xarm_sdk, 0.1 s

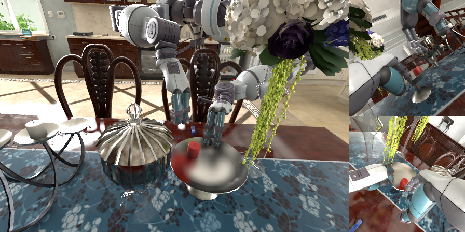R 684 436 180, -10 -3 -99, 57 81 -9, 74, tips 21 11 153, 30 105 155, 6 106 154. L 649 559 103, 62 30 -72, -64 -32 -69, 0, tips 24 -47 153, 36 -64 155, 6 -65 153. Camera 1070 756 441, -66 -57 -49, -67 74 4
right.set_servo_cartesian([683.9, 435.9, 179.5, -175.0, -3.8, 144.5])
right.set_gripper_position(529)
right.move_thumb(21.4, 10.9, 153.2)
right.move_index(29.7, 104.9, 154.9)
right.move_middle(5.9, 105.7, 154.5)
left.set_servo_cartesian([649.1, 559.0, 103.4, -136.1, -0.4, -63.7])
left.set_gripper_position(0)
left.move_thumb(23.8, -46.9, 153.4)
left.move_index(36.2, -63.7, 154.9)
left.move_middle(6.1, -64.9, 152.9)

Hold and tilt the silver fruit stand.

right.set_servo_cartesian([684.0, 435.6, 179.5, -175.0, -3.8, 144.5])
right.set_gripper_position(533)
right.move_thumb(21.6, 10.4, 153.2)
right.move_index(29.8, 104.5, 154.9)
right.move_middle(5.9, 105.9, 154.5)
left.set_servo_cartesian([647.8, 555.0, 104.0, -136.1, -0.3, -63.9])
left.move_thumb(24.7, -74.9, 141.7)
left.move_index(28.3, -43.9, 146.0)
left.move_middle(6.0, -60.1, 150.3)
